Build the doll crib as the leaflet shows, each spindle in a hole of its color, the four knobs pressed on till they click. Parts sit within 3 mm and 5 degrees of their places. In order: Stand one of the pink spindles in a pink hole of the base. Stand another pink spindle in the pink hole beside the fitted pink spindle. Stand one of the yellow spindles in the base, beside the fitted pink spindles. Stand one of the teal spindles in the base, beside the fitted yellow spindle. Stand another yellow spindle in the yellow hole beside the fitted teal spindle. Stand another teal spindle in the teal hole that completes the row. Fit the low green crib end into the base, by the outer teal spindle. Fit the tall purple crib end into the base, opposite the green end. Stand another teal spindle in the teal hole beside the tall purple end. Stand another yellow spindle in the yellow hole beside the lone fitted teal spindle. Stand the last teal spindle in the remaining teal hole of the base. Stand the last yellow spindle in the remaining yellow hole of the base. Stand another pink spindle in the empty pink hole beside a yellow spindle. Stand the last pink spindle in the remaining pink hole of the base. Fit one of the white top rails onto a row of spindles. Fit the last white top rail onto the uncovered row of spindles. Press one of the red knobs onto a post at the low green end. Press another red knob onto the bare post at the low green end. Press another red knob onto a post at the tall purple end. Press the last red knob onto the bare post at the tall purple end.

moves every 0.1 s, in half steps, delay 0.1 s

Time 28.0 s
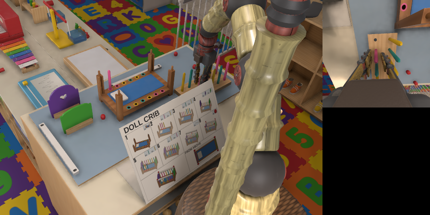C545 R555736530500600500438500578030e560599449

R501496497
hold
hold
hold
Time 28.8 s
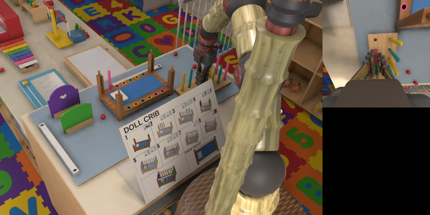C545 R555736530500600500438500578009e560599449

R499464496
R499450496
R497434497
R490420497
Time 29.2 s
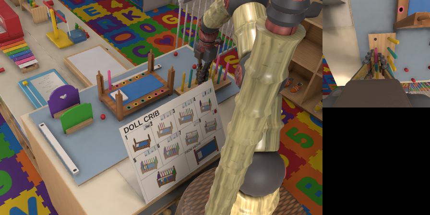C545 R555729530500600501438500578009e560596446

R480408497
R469402497
R454402498
R440408499
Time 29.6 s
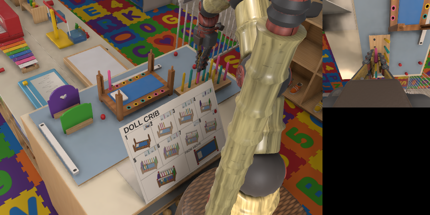C545 R551711530500600501438499578009e559587439

R427420499
R417430501
R410444499
R404456499
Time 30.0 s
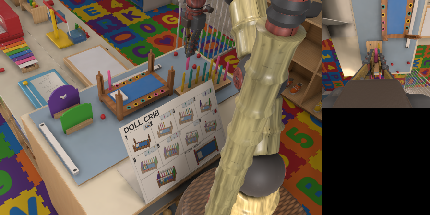C545 R536694531501600500438500578009e552582435

R399466499
R396476500
R395488498
R395496498
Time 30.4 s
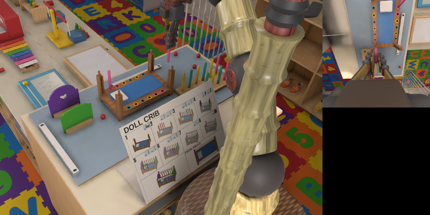C545 R514686531501600500438500578009e543583435

R395504498
R396514500
R400526501
R403534502
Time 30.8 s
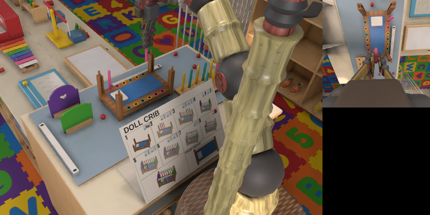C545 R491688531501600500438501578009e531590438

R408544500
R415556500
R429566498
R446572499
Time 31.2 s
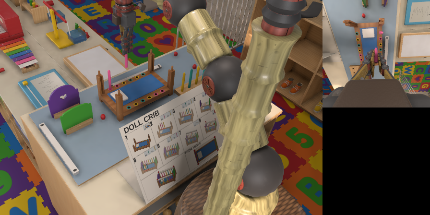C545 R470698532501600500438501578009e520602442

R466570500
R485562501
R497546499
R502526499
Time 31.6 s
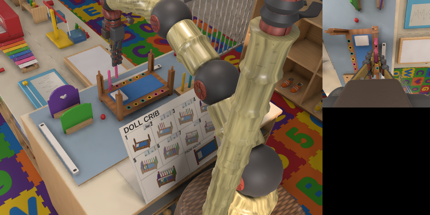C545 R461714532501600500438501578009e514612446

R503512497
hold
hold
hold
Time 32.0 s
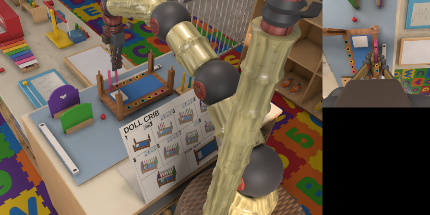C545 R461718532500600500438500578009e513614446

hold
hold
R506496500
hold
hold
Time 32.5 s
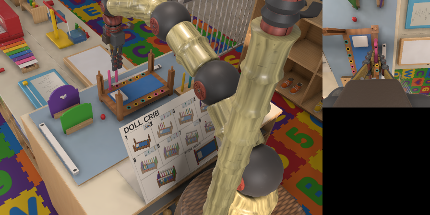C545 R461718532500600500438500578009e513614446

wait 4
R504506499
R504514499
R502522499
R502522499
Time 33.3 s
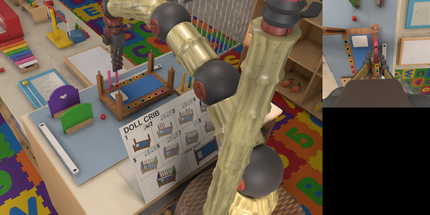C545 R462720532501600500438500578009e513615447

R503522497
R503518497
R503520497
R503524497
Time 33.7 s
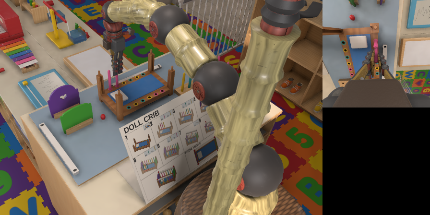C545 R461725532500600500438500578009e513617447

R503526497
R503528497
R503526497
R505522496
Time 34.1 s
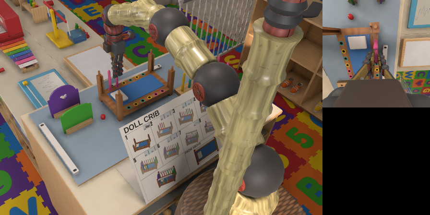C545 R461729532500600501438500578009e512620448

R505518496
hold
hold
R505512496
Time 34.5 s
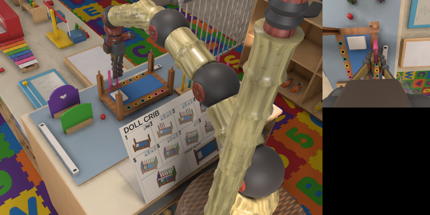C545 R461730532500600501438499578009e512620448

R503508497
R503504497
R503502497500500500512
R503500497
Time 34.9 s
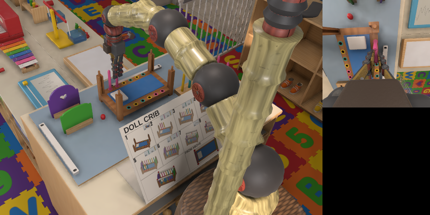C545 R461730532500600500438500578009e512620448

hold
hold
hold
hold
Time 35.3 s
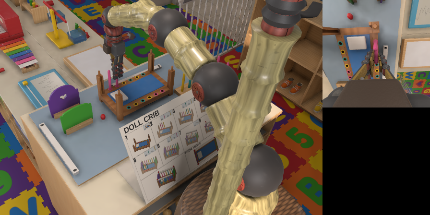C545 R461731532501600500438500578015e512620448

R503492497
R503484497
R504472499
R504448499
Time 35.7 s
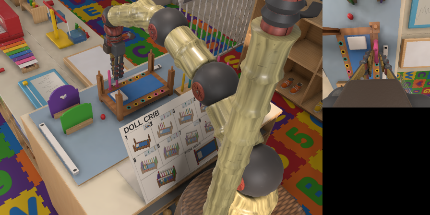C545 R461729532500600500438500578021e512619448

R506428498
R516412498
R535410498500500500509
R564424500
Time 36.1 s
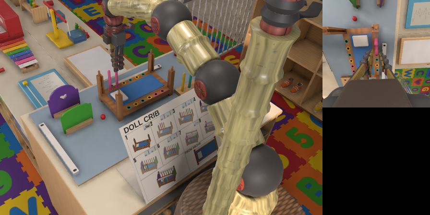C545 R463716532500600501438500578021e514611445

R588444502
R604462504
R610474504
R614486503
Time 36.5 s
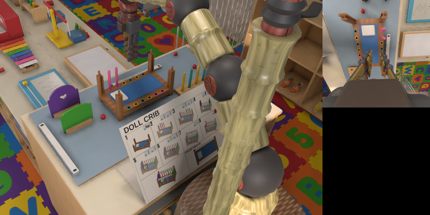C545 R480703533500600501438499578029e525599442

R612490503
R611494501
R611500501
R610506502
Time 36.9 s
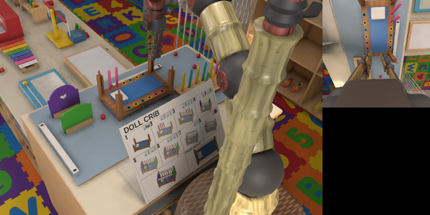C545 R504701534500600501438499578030e537592441

R609516500
R601530501
R590544501
R564564500
